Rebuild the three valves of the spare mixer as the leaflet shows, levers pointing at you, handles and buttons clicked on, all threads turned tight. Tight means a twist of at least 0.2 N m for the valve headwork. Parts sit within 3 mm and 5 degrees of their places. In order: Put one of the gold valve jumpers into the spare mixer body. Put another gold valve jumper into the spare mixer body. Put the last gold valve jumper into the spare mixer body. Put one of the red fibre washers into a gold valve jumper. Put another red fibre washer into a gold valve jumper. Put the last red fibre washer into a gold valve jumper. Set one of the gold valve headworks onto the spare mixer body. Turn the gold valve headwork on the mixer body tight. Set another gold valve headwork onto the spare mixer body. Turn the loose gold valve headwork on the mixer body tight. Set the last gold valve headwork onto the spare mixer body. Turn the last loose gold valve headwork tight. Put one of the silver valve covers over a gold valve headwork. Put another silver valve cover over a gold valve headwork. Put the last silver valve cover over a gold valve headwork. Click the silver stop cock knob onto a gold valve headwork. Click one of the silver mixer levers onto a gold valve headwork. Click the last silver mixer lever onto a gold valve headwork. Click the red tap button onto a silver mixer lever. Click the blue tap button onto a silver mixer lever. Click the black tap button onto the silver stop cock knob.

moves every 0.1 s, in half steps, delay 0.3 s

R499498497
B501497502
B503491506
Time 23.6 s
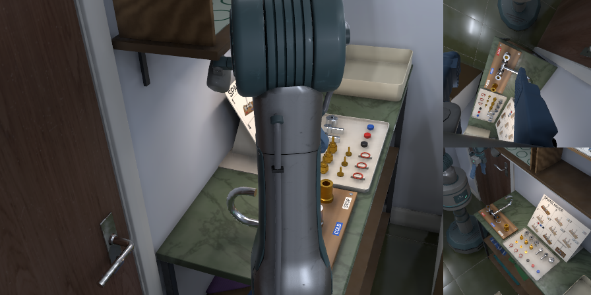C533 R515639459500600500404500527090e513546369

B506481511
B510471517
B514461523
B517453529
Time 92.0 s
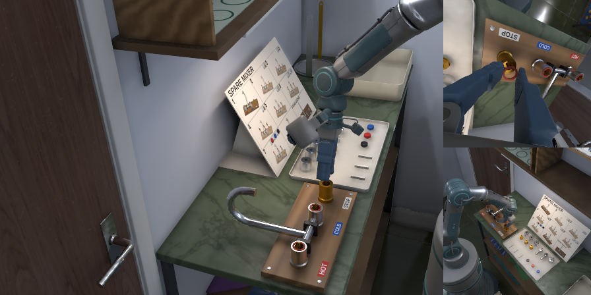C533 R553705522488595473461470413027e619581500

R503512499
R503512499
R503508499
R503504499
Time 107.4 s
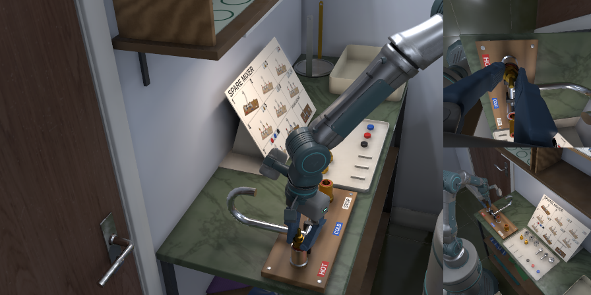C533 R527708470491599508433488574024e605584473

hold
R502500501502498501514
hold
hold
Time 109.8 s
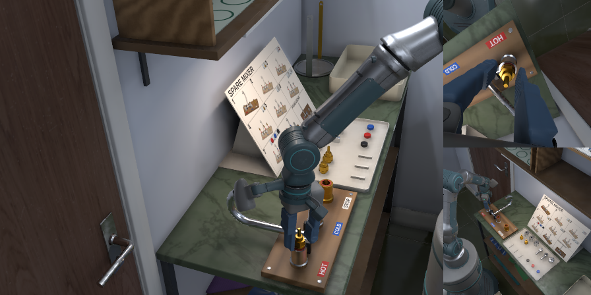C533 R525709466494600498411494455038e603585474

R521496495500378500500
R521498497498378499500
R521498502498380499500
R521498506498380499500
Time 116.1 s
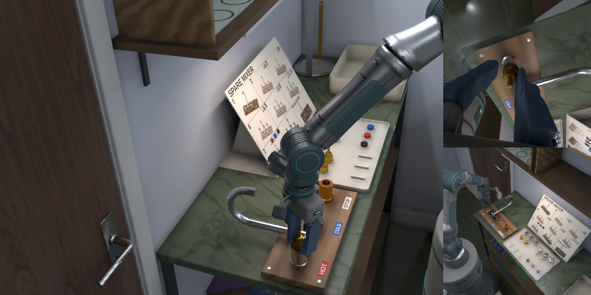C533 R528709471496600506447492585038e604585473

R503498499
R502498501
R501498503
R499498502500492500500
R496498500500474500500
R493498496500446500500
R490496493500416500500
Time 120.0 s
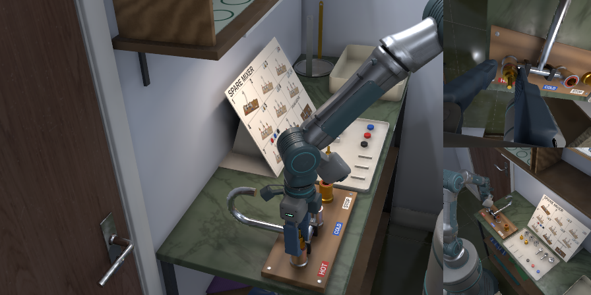C533 R531709471504600506547493588038e602585473

hold
hold
R503498499500502500500
R504498497500518500500
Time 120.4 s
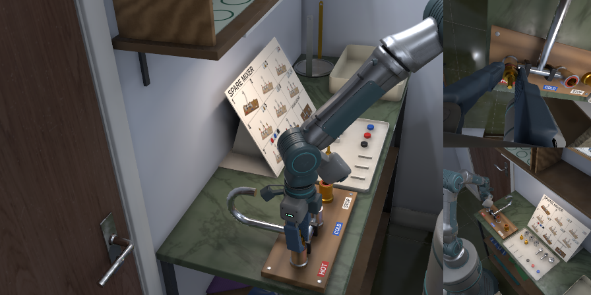C533 R531709471503600507547493588025e602585473

R504496496497540501500
R508498493497570501500
R509498491499596502500
R508498488499614502500
R504498487498620504500
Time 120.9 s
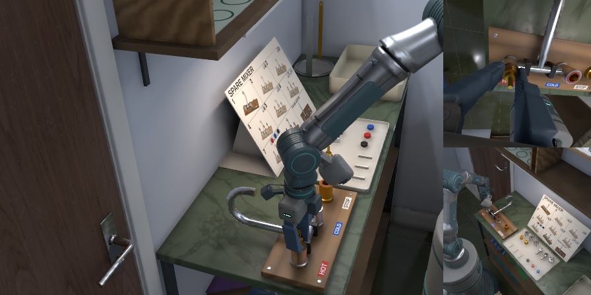C533 R532709471505600507557492582025e602585473

R503498486498620504500
R500498487498620504500
R496498487500620504500
R495498488500622504500
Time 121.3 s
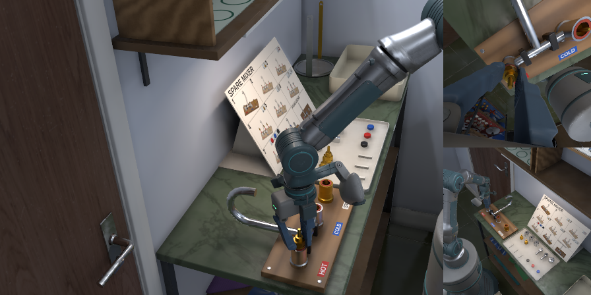C533 R533709469508600502597492522025e601586473

R492498489500622504500
R490498493503622504500
R489498495503620504500
R487498498503620504500
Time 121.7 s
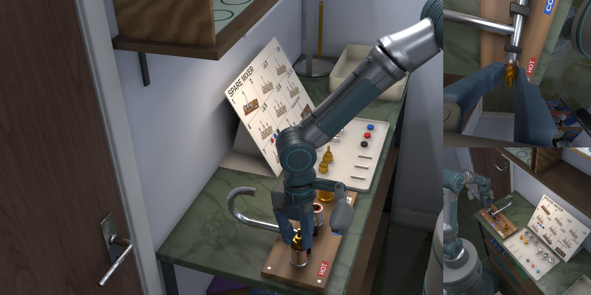C533 R533709466507600496581492443025e601586474

R488498501503622504500
R487498504504622502500
R489498508504620502500
R491498509504620500500
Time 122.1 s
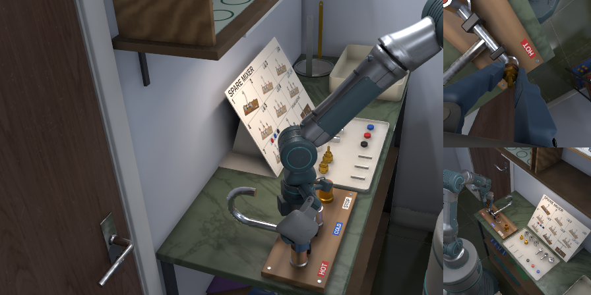C533 R530709465502600492511492401025e602585474

R492498512504620500500
R496498513504622500500
R497498514504622497500
R502498514504620497500
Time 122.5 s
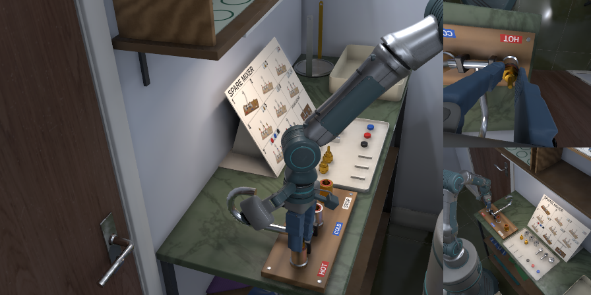C533 R527709465495600493433492426025e603585474

R504498513502620496500
R507498513502620496500
R510498512501622498500
R513498511499618497500
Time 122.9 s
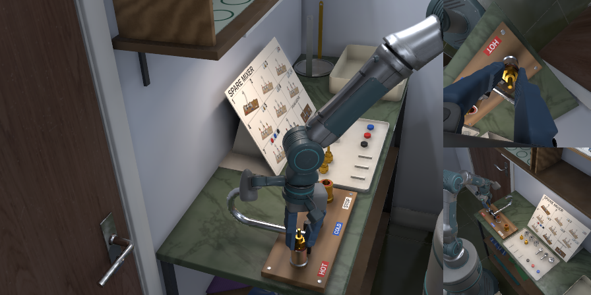C533 R526710468492600499400492501025e604584474

R511498505499584497500
R508498502499540497500
R504498500
hold
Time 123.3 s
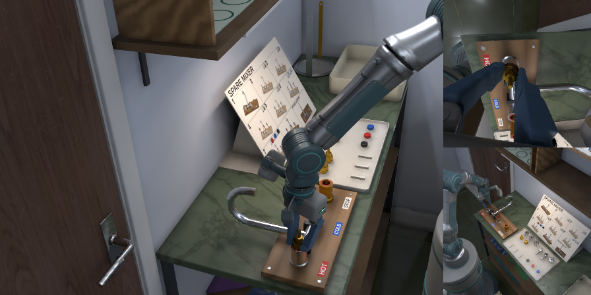C533 R527710471494600506434492574025e604585473

hold
R503498499498500499513
hold
hold
hold
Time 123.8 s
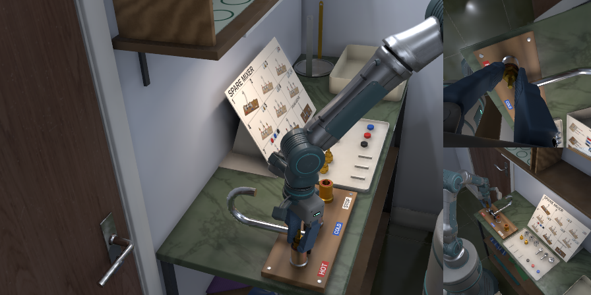C533 R528710471495600507448492585025e603585473

hold
R503498499
R502498501
R501498503
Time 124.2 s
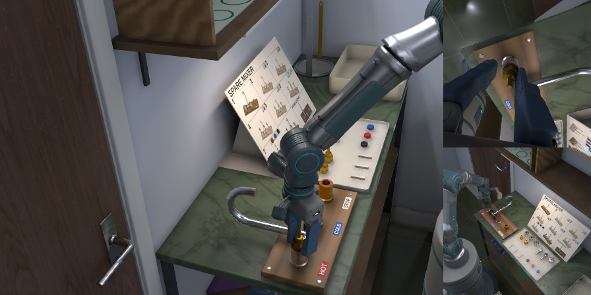C533 R528710471496600506448492585038e603585473

R499498502500492500500
R497496501500472500500
R495496497500446500500
R490496493500416500500
R490498488500394500500
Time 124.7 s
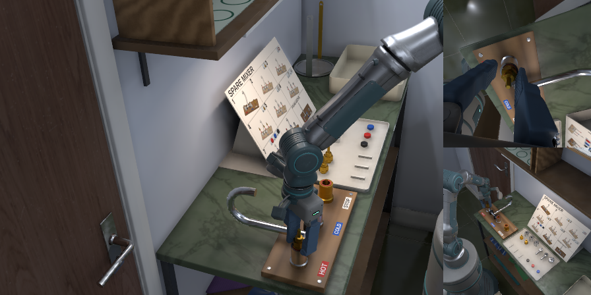C533 R527710471496600506444493583038e603585473

R493498483500382500500
R498498481500380500500
R504496479500378500500
R508496479497378501500
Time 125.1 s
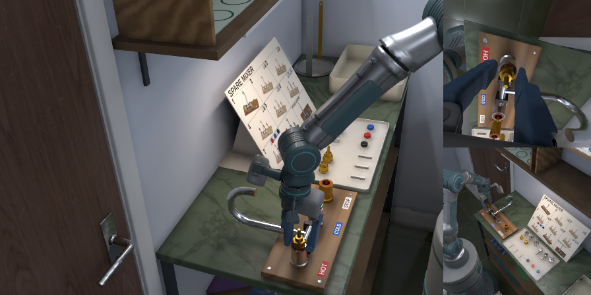C533 R525710470494600503407493536038e602585474

R512496481497378501500
R514498485500380500500
R516498486500380500500
R519498489498378499500
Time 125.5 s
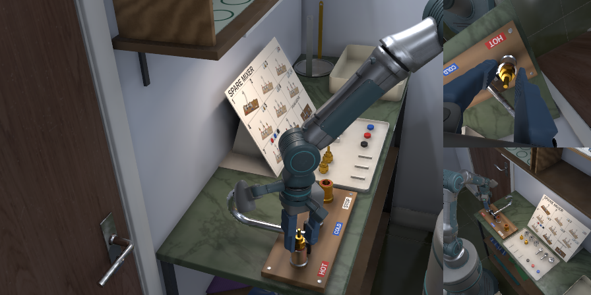C533 R525710466494600497411493455038e602585473

R521496495498378499500
R522498500498378499500
R523498503500380500500
R521498506500380500500
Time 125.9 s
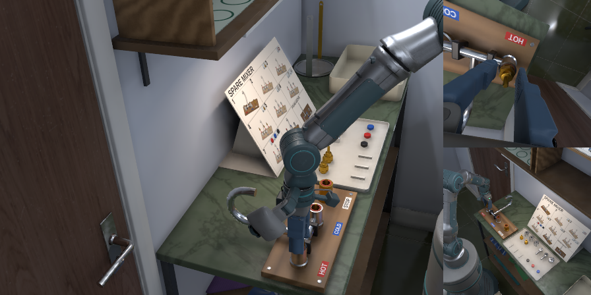C533 R528710463498600494475493403038e603585473

R521496508500378500500
R516498513501378498500
R514498516501380498500
R511498519501380498500
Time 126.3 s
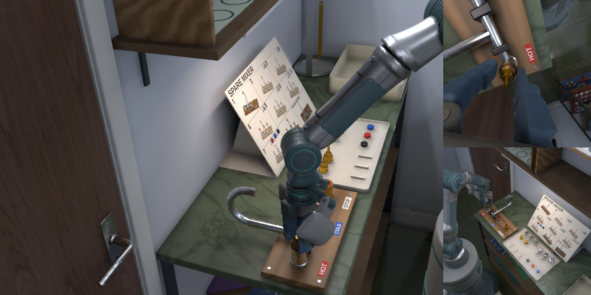C533 R532710464503600494555494417038e603585474

R506496519500378500500
R502498519500378500500
R497498519501380498500
R494498517503380499500
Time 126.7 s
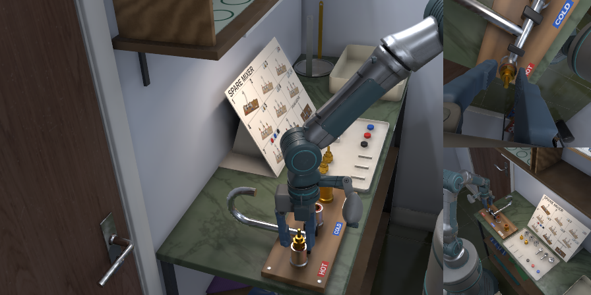C533 R534710468506600499599493486038e603585474

R489496513502378501500
R488496505500396500500
R491498500500440500500
R496498496
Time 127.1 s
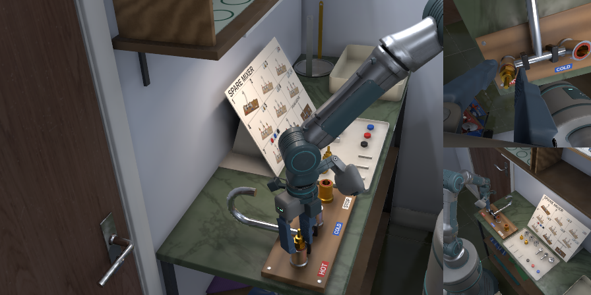C533 R533710471505600504576493565038e603585474

hold
hold
R503496499500500500462
hold
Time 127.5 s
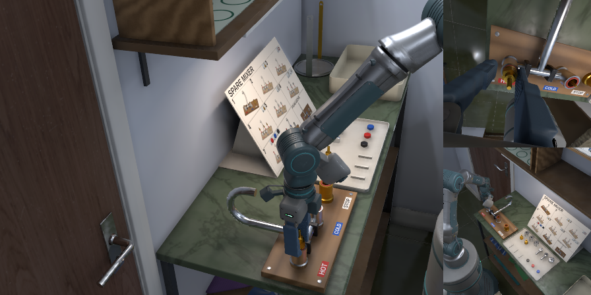C533 R531710471504600506547493588038e602585473

hold
hold
hold
hold
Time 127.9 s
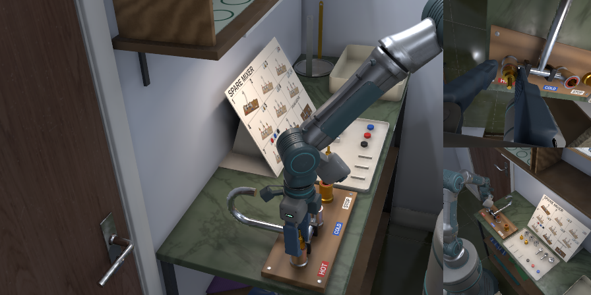C533 R531710471504600506547493588030e602585473

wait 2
R503498499499502502500
R504496497499518502500
R506496496499540502500
R508496493499570502500
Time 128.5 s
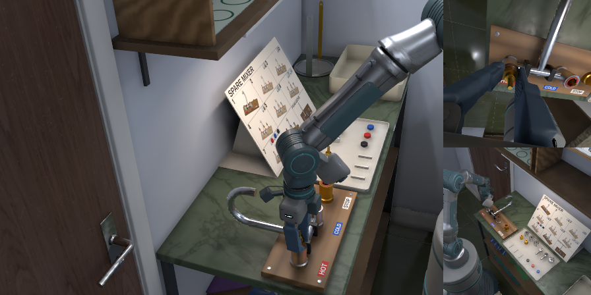C533 R531710471504600507547492588025e602586473

R510496489498596504500
R509496487498612504500
R505496485498618504500
R503496486498620504500
